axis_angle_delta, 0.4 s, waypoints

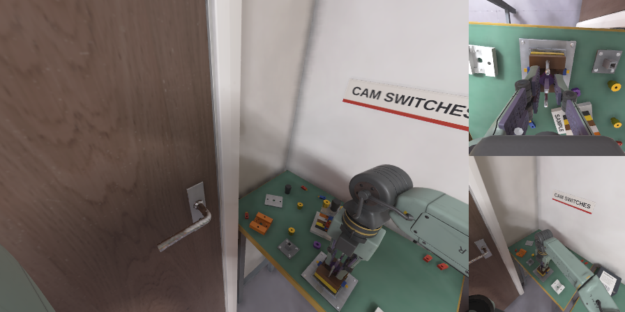R 572 -28 78, 0 0 -100, 26 96 0, 20. Base. Camera 231 48 549, 70 46 -55, 54 -84 0

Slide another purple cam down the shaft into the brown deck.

position: 0.0 0.0 -1.0; gripper: 1.5
base: -0.1 -0.1 0.0
